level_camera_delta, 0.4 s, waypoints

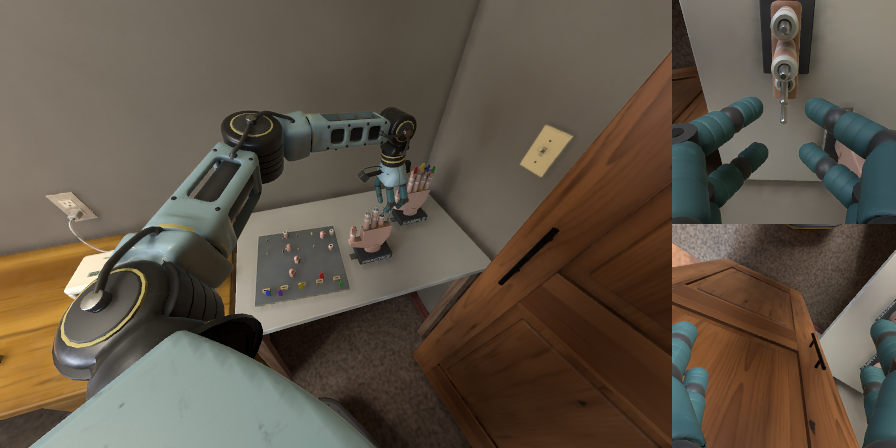R 364 47 66, 0 100 0, -78 0 63, 112, tips 19 -66 131, 19 66 131, -19 66 131, -19 -66 131. L 155 422 501, 11 99 1, -28 2 96, 27, tips 18 21 131, 19 -22 131, -19 -19 130, -19 19 130. Base. Head 39 46. Camera 652, 0 72 70, 100 0 0

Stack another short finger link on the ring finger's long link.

R500500500500500500500 L467469517502500495501t500500500i500499500m500498501r500502500 B500500500 E499500
